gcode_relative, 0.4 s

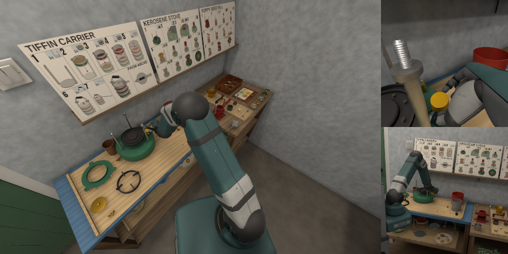R 614 341 105, 16 66 -73, 97 -24 -1, 29, tips 15 16 124, 15 77 125, 7 44 74. Base. Camera 17 161 773, 65 -10 -75, -15 -99 0

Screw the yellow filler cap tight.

G91 G1 X0.6 Y1.7 Z0.5 A-12.4 B0.9 C9.1 S29.0
